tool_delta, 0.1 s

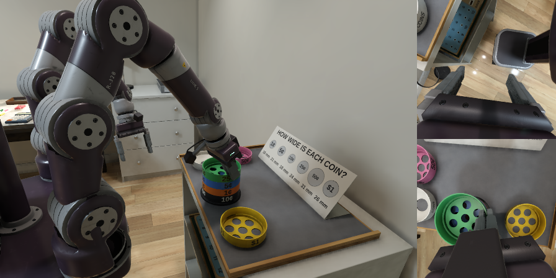R 77 373 615, 36 90 23, 56 -1 -83, 6. L -264 417 822, 23 94 -25, -82 5 -57, 94. Camera 486, 1 40 92, 100 -1 0

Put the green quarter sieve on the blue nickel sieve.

R499500500500500500516 L500500500
